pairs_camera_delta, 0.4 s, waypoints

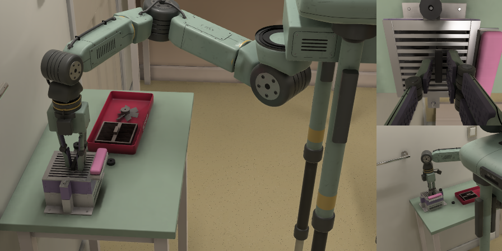R -270 81 1447, 1 84 54, 100 3 -7, 20. Base. Camera 1690, 0 -84 -54

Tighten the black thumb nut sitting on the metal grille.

position x=-1 y=-20 z=-9 rotation rx=+0.1 ry=-6.3 rz=-3.6 grip=+1 | base forward=+0 left=+0 turn_left=+0.0
